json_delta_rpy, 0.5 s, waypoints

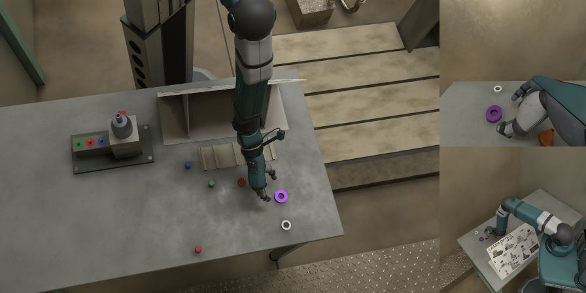R 608 -249 55, 52 24 -82, 42 -91 0, 37, tips 15 11 124, 15 82 125, 7 44 74. Base. Camera 647 -678 1296, -18 32 -93, 75 65 8

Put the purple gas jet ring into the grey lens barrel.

{"arm": {"position": {"x": 37.4, "y": 14.8, "z": -40.1}, "rotation": {"roll": 0.1, "pitch": -0.3, "yaw": 2.1}, "grip": 0.42, "thumb": {"thumb_x": 0.0, "thumb_y": -2.0, "thumb_z": 0.0}, "index": {"index_x": 1.0, "index_y": 3.0, "index_z": 0.0}, "middle": {"middle_x": 0.0, "middle_y": 0.0, "middle_z": 0.1}}}
